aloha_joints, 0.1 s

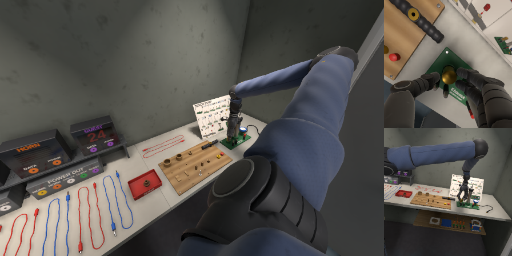R joints 38 112 -69 95 -59 14 156, 312 -953 64, 0 -1 -100, 25 -97 1, 36, tips 0 -30 177, 15 29 178, -15 28 178. Torso joints 656. Base. Head -57 33. Camera 100 -86 701, 45 -70 -55, -84 -54 0
[0.670, 1.962, -1.212, 1.656, -1.038, 0.248, 2.715, 0.24, 0.000, -0.030, 0.177, 0.015, 0.029, 0.178, -0.015, 0.028, 0.178, 0.656, 0.000, 0.000, 0.000, -1.001, 0.579]

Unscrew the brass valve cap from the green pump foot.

[0.670, 1.963, -1.212, 1.656, -1.037, 0.249, 2.713, 0.15, 0.000, -0.020, 0.177, 0.015, 0.020, 0.178, -0.015, 0.020, 0.178, 0.656, 0.000, 0.000, 0.000, -1.001, 0.579]
